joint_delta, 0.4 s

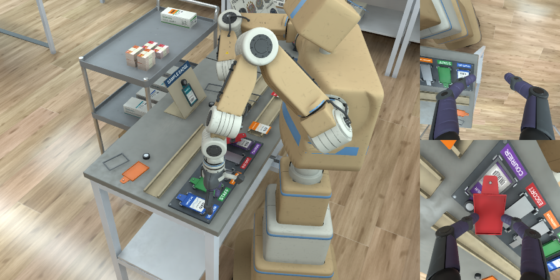R joints 89 16 -114 112 -67 -11 73, 300 -151 69, 0 0 -100, -36 93 0, 41, tips 0 -29 146, 0 29 146. L joints 139 -17 146 126 36 19 73, 324 333 225, 0 0 -100, 22 98 0, 53, tips 0 35 146, 0 -35 147. Torso joints 620. Base. Camera 261 1165 1204, 7 -75 -66, -100 -8 0

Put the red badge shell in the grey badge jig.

R512462485485516516228485t500515496i500478493 L500500500500500500500499t500500500i500499500 B500500500
